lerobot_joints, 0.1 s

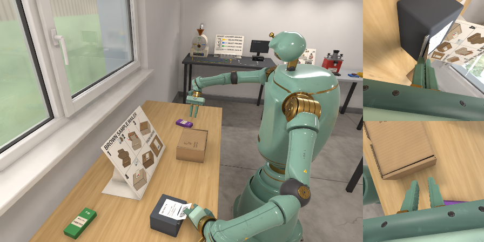R joints 75 47 -71 92 115 -81 -19, 543 -182 147, 8 47 -88, 99 -16 0, 19. L joints 15 52 12 58 141 -96 49, 472 516 95, 56 -68 -46, 56 -10 83, 0. Torso joints 287. Base. Camera 420 1069 785, 14 -87 -48, -99 -17 3
{"right_j1.pos": 74.7, "right_j2.pos": 46.7, "right_j3.pos": -71.5, "right_j4.pos": 91.5, "right_j5.pos": 115.2, "right_j6.pos": -81.4, "right_j7.pos": -18.9, "right_grip.pos": 17, "left_j1.pos": 15.0, "left_j2.pos": 51.9, "left_j3.pos": 11.6, "left_j4.pos": 58.1, "left_j5.pos": 140.9, "left_j6.pos": -96.0, "left_j7.pos": 48.5, "left_grip.pos": 0, "t1.pos": 286.8, "forward.pos": 0.0, "left.pos": 0.0, "turn_left.pos": 0.0}

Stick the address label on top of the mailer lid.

{"right_j1.pos": 74.8, "right_j2.pos": 46.9, "right_j3.pos": -71.4, "right_j4.pos": 91.7, "right_j5.pos": 115.2, "right_j6.pos": -81.4, "right_j7.pos": -18.8, "right_grip.pos": 17, "left_j1.pos": 13.6, "left_j2.pos": 53.3, "left_j3.pos": 11.7, "left_j4.pos": 61.4, "left_j5.pos": 140.7, "left_j6.pos": -94.9, "left_j7.pos": 51.5, "left_grip.pos": 0, "t1.pos": 286.4, "forward.pos": 0.0, "left.pos": 0.0, "turn_left.pos": 0.0}
